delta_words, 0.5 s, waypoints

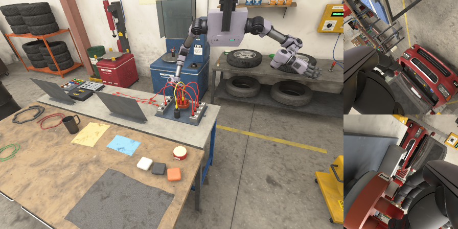R 18 905 1438, -10 22 -97, 99 9 -8, 24, tips 15 27 124, 22 67 126, 5 65 125, -11 40 63, -27 38 56. L 891 574 1114, 98 18 -1, 6 -30 95, 96, tips 15 12 123, 26 -105 124, 5 -106 125, -16 -106 122, -40 -102 103. Base. Camera 1019, -5 61 79, 100 8 0

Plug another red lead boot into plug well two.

R left 12 up 17 away 87 tipaway 6 ccw 8 tipleft 2 close 1t500501500i500499500m500500500r500500503l500499503 L right 0 B500500500
